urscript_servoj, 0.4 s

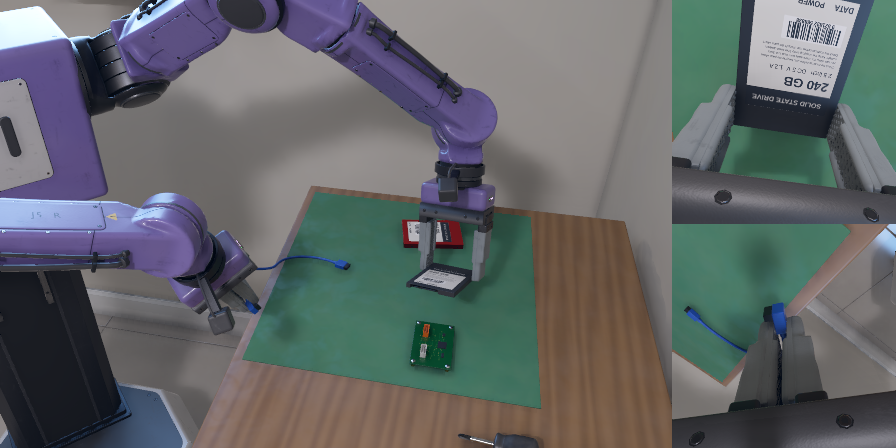R joints 100 -14 69 73 115 53 58, 366 265 65, -21 48 -85, -8 -88 -47, 7. L joints 129 17 -46 88 77 -68 54, 475 549 69, 28 -21 -94, -87 -46 -15, 69. Torso joints 690. Camera 989 17 669, -68 44 -59, 54 84 0
servoj([1.7502, -0.2486, 1.2095, 1.2758, 2.0148, 0.9319, 1.0100]) # right
rq_move(236) # right
servoj([2.2571, 0.2914, -0.8094, 1.5301, 1.3378, -1.1811, 0.9486]) # left
rq_move(69) # left
set_torso([0.690])

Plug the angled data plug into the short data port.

servoj([1.7499, -0.1799, 1.2292, 1.3860, 2.0842, 0.8420, 1.3342]) # right
rq_move(254) # right
servoj([2.4983, 0.2892, -0.7391, 1.8539, 1.4092, -1.0793, 0.1458]) # left
rq_move(96) # left
